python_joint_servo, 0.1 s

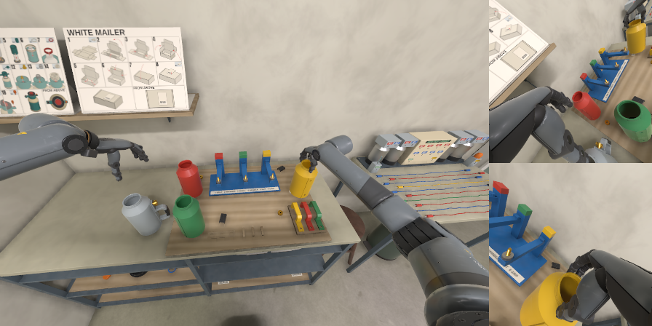R joints 35 47 -28 75 48 -53 12, 715 -365 248, 5 0 -100, 99 11 5, 59, tips 16 9 124, 27 83 125, 6 88 125, -16 80 121. L joints 59 96 -62 112 95 -44 7, 591 345 405, 0 0 -100, -90 43 0, 87, tips 17 5 124, 28 -99 125, 6 -99 125, -17 -99 121. Torso joints 852. Base. Head -5 41. Camera 135 -7 794, 75 -6 -66, -9 -100 0
right.servo_j([0.612, 0.828, -0.485, 1.307, 0.838, -0.926, 0.216])
right.gripper.move(0.059)
right.move_thumb(0.016, 0.009, 0.124)
right.move_index(0.027, 0.083, 0.125)
right.move_middle(0.006, 0.088, 0.125)
right.move_ring(-0.016, 0.080, 0.121)
left.servo_j([1.036, 1.684, -1.076, 1.948, 1.662, -0.776, 0.115])
left.gripper.move(0.087)
left.move_thumb(0.017, 0.005, 0.124)
left.move_index(0.028, -0.099, 0.125)
left.move_middle(0.006, -0.099, 0.125)
left.move_ring(-0.017, -0.099, 0.121)
torso.move(0.852)
base.move(0.000, 0.000, 0.000)
head.move(-0.086, 0.721)

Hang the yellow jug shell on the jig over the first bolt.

right.servo_j([0.531, 0.896, -0.439, 1.393, 0.957, -0.859, 0.036])
right.gripper.move(0.045)
right.move_thumb(0.023, 0.066, 0.102)
right.move_index(0.024, 0.047, 0.116)
right.move_middle(0.006, 0.065, 0.121)
right.move_ring(-0.015, 0.073, 0.120)
left.servo_j([1.036, 1.684, -1.075, 1.946, 1.663, -0.776, 0.113])
left.gripper.move(0.088)
left.move_thumb(0.017, 0.006, 0.123)
left.move_index(0.028, -0.099, 0.124)
left.move_middle(0.006, -0.098, 0.125)
head.move(-0.085, 0.721)
